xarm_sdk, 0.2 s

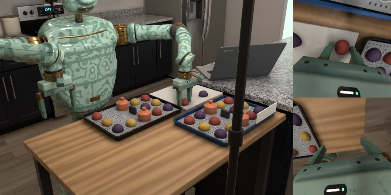R 418 -306 142, 0 0 -100, 5 -100 0, 110. L 522 270 26, 1 0 -100, -5 -100 0, 55. Base. Camera 1386 -701 596, -70 60 -39, 66 75 -3
right.set_servo_cartesian([418.0, -306.0, 141.7, -179.9, 0.0, 2.9])
right.set_gripper_position(850)
left.set_servo_cartesian([522.0, 270.5, 26.3, 180.0, -0.5, -3.1])
left.set_gripper_position(424)
base.move(0.0, 0.0, 0.0)

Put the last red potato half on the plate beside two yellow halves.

right.set_servo_cartesian([418.0, -306.3, 141.6, -179.8, 0.0, 2.9])
left.set_servo_cartesian([522.5, 270.4, 26.8, 180.0, -0.5, -3.0])
left.set_gripper_position(324)
base.move(-0.1, 0.0, 0.0)
